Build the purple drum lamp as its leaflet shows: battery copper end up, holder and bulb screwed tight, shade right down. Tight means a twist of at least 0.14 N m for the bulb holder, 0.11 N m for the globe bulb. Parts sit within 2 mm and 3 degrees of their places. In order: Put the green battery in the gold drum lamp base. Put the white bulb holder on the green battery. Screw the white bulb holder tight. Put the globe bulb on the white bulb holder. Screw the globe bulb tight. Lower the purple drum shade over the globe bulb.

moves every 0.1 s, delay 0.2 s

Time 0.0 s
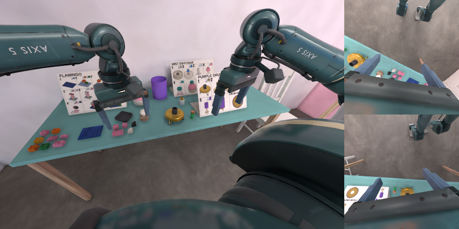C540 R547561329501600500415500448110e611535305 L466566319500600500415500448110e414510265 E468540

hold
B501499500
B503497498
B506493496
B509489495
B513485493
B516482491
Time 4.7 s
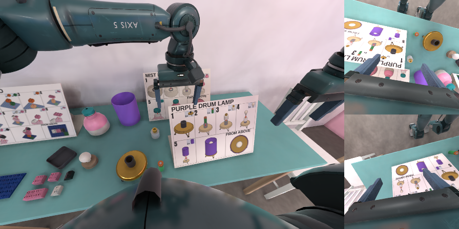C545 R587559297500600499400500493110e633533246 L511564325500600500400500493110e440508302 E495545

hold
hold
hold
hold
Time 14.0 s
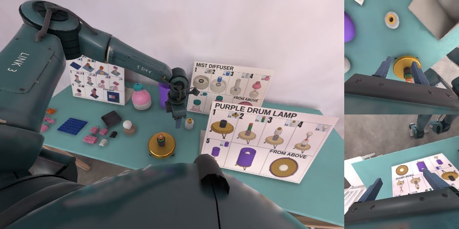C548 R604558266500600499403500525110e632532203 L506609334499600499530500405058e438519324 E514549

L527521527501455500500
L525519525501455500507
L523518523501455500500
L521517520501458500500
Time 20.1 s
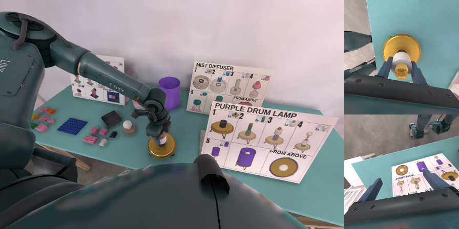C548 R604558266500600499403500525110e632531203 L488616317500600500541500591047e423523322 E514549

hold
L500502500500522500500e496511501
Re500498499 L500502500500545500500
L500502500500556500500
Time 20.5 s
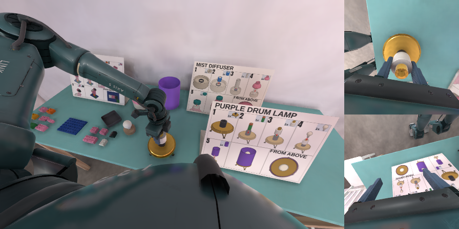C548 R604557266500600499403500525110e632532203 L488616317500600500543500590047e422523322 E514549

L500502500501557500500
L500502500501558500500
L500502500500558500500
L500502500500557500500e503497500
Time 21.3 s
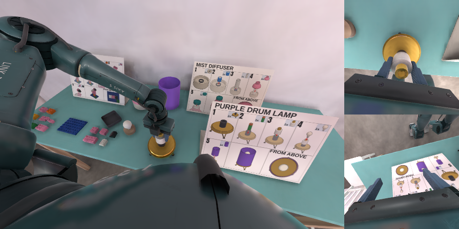C548 R604558266500600499403500525110e632532203 L488617317500600500589500454047e422525322 E514549

Re500500500 L500502500500557500500
L500501500500557500500
L500501500500558500500
L500501500500557500500
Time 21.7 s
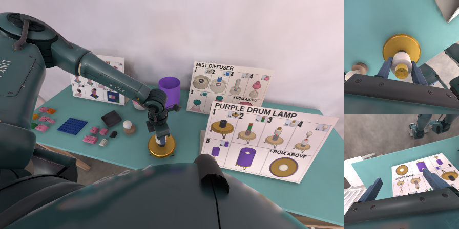C548 R604558266500600499403500525110e632532203 L488617317500600500527500404047e423523322 E514549

L500501500500557500500
L500501501500557500500e496508500
L500501501500557500500
L500501501500557500500
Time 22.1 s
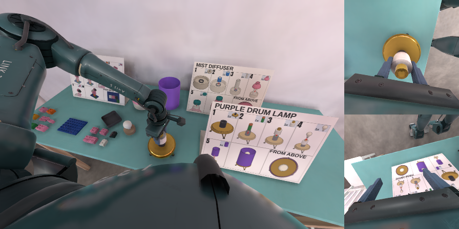C548 R604558266500600499403500525110e632532203 L488617317500600500447500415047e423523323 E514549

L500501501500557500500e502497500
L500501501500557500500
L500501501500557500500
L500501501500557500500e502497500
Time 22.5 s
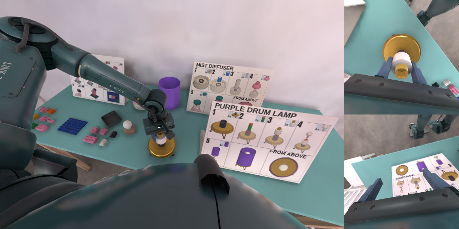C548 R604558266500600499403500525110e632532203 L488617317500600500402500480047e422525323 E514549

L500501501500557500500
L500501501500557500500
L500501501500557500500e503497500
L500501501500558500500
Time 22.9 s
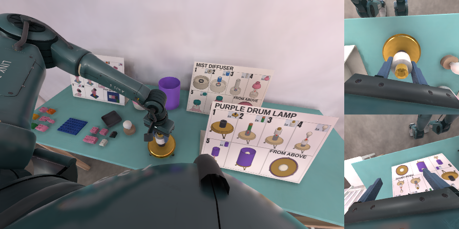C548 R604558266500600499403500525110e632532203 L488617317500600500418500558047e423523322 E514549

L500501500500554500500
L500501500500534500500
hold
L500501500500502500500
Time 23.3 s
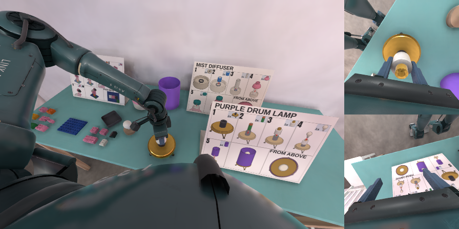C548 R604558266500600499403500525110e632532203 L488617317500600500482500598047e423523322 E514549

hold
L500501500500500500511
hold
hold
hold
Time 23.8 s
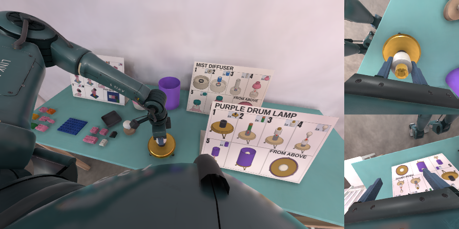C548 R604558266500600499403500525110e632532203 L488617317500600500487500599050e423523322 E514549

L500500500500496500500
L500500500500476500500e501498500
L500500501500455500500
L500500500500444500500
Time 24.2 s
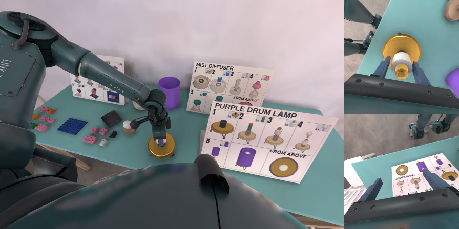C548 R604558266500600499403500525110e632532203 L488617317500600500486500599058e424523322 E514549

L500500500500442500500e499502500
L500500500500443500500
L500499500500442500500
L500500500500442500500e498502500
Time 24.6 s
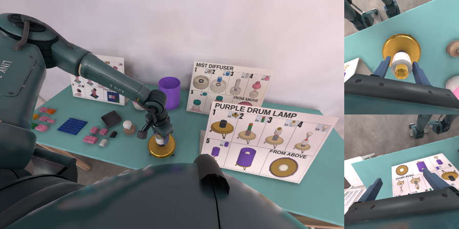C548 R604558266500600499403500525110e632532203 L488617317500600500424500565058e423523322 E514549

Re500498498 L500500500500442500500
L500500500500442500500
L500500500500442500500
L500500500500442500500
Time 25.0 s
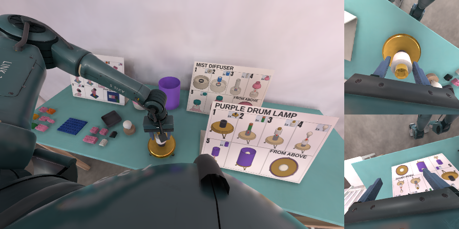C548 R604558266500600499403500525110e632532203 L488617317500600500401500487058e423524322 E514549

L500499500500442500500e499501500
L500500500500442500500
L500500500500443500500
L500500500500443500500e498503500
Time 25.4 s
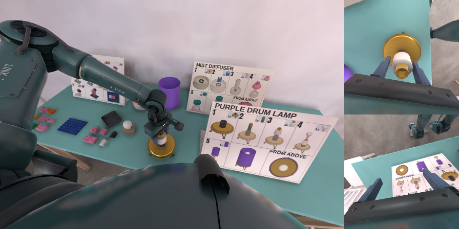C548 R604558266500600499403500525110e632532203 L488617317500600500443500418058e422526322 E514549

Re500502501 L500500500500442500500
L500500500500442500500
L500500500500442500500e498503500
Re500500500 L500499500500443500500
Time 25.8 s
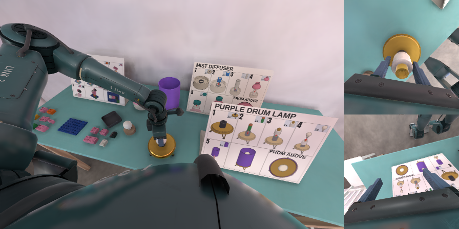C548 R604558266500600499403500525110e631531202 L488617317500600500522500403058e421527322 E514549

L500500499500442500500
L500500499500442500500e500502500
Re500500500 L500499500500445500500
L500500501500465500500
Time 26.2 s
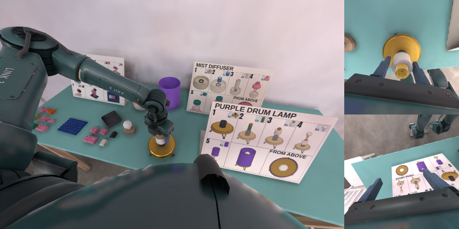C548 R604558266500600499403500525110e632532203 L488617317500600500587500451058e420529322 E514549

L500501500500486500500
hold
L500500500500500501493
hold
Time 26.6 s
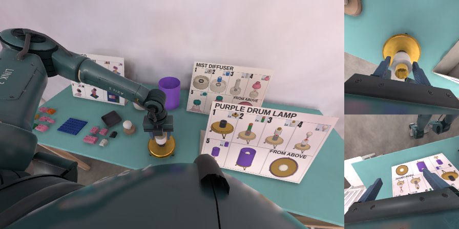C548 R604558266500600499403500525110e632532203 L488617317500600500600500501058e420529322 E514549

L500500500500501500493
hold
L500500500500500500493
L500500500500500500500
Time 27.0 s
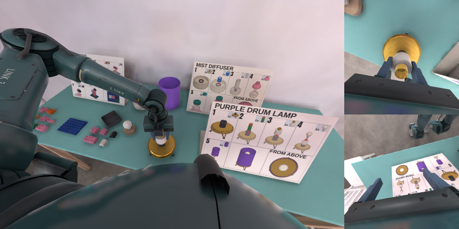C548 R604558266500600499403500525110e632532203 L488617317500600500600500501048e420529322 E514549

L500500500500504500500
L500500500500523500500
L500500500500543500500
L500500500500553500500e501495500
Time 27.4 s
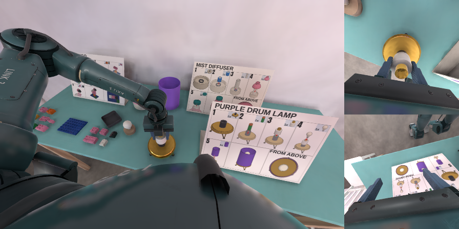C548 R604558266500600499403500525110e632532203 L488617317500600500600500499048e420529322 E514549

Re500500500 L500500500500555500500
L500500500500556500500
L500500500500556500500
L500500500500556500500e501496500
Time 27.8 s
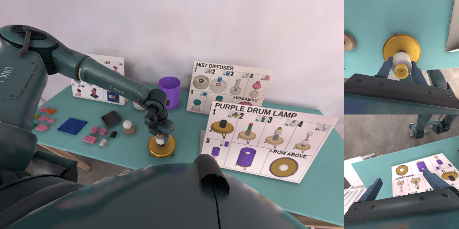C548 R604558266500600499403500525110e632532203 L488617317500600500577500436048e421528322 E514549

L499500500500556500500
L499500500500556500500
L499500500500555500500e501496500
L500500501500555500500
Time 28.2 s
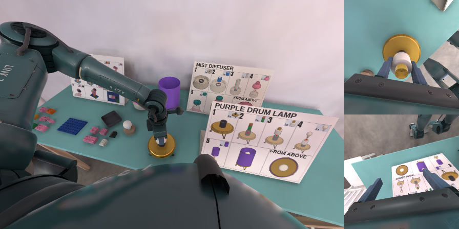C548 R604558266500600499403500525110e632532203 L488617317500600500506500400048e421526322 E514549

L500500501500556500500
L500500501500556500500e501496500
L500500501500556500500
L500500501500556500500
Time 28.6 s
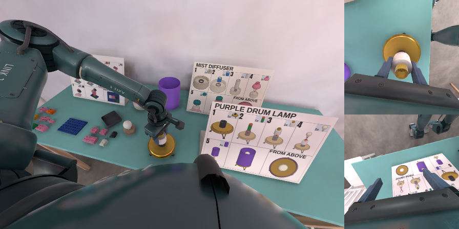C548 R604558266500600499403500525110e631531203 L488617317500600500433500426048e422526323 E514549

L500500501500556500500e502497500
L500500501500557500500
L500500501500556500500
L500500501500556500500e502497500
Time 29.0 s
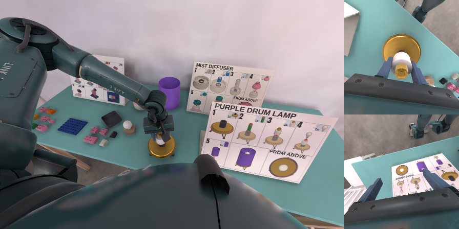C548 R604558266500600499403500525110e631531202 L488618317500600500400500497048e423525323 E514549

Re501504501 L500501501500556500500
L501501501500556500500
L501501501500552500500
L501501501500533500500e502497500
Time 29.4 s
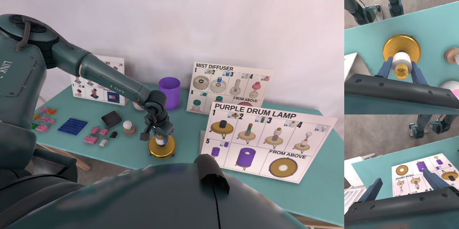C548 R604558266500600499403500525110e631531202 L488618317500600500429500570048e423524323 E514549

Re500499499 L501500501500513500500
hold
hold
L501501501500500500511
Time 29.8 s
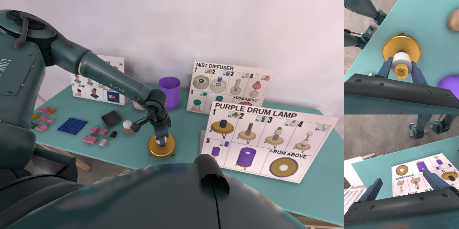C548 R604558266500600499403500525110e632532203 L487617317500600500472500596048e424522322 E514549

hold
hold
L500500499
L500499499500496500500
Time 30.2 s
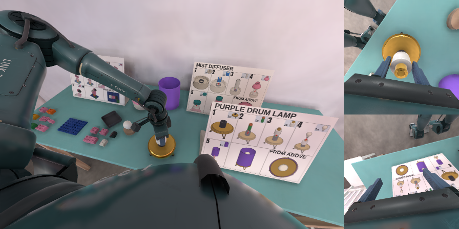C548 R604558266500600499403500525110e632532203 L488618317500600500472500596059e424522323 E514549

L500500499500476500500
L500500500500455500500e492512500
L499500500500444500500
L499500500500443500500
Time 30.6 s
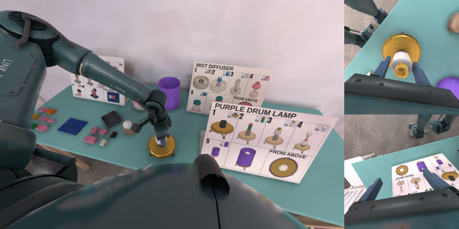C548 R604558266500600499403500525110e632532203 L488618317500600500460500592059e424523323 E514549

L500500500500443500500
L500500500500442500500
L500500500500442500500
L500500500500442500500e499502500
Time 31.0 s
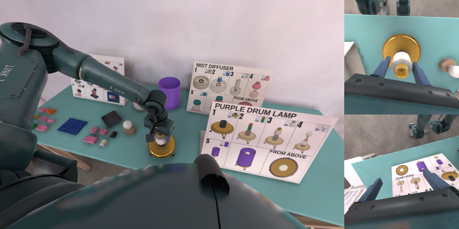C548 R604558266500600499403500525110e632532203 L488618317500600500406500534059e421527323 E514549

L500500500500442500500
L500500500500442500500
L500500500500442500500
L500500500500443500500e499502500
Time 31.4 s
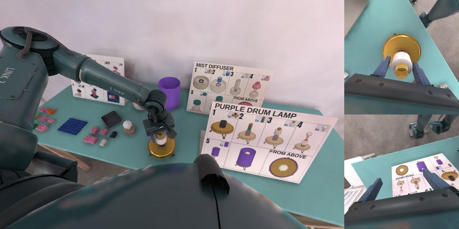C548 R604558266500600499403500525110e632532203 L488617317500600500412500452059e420529322 E514549

L500500500500442500500
L500500500500442500500
L500500500500442500500
L500500500500443500500e499502500
